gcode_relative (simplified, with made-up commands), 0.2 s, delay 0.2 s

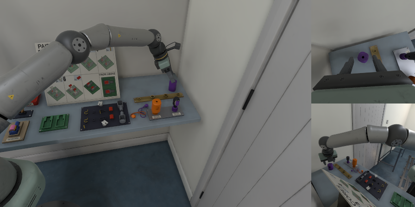R 674 -475 84, 7 -47 -88, -99 -15 0, 58. Base. Camera -150 -444 617, 75 4 -66, 10 -99 5

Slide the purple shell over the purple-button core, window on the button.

G91 G1 X1.3 Y-4.7 Z-16.3
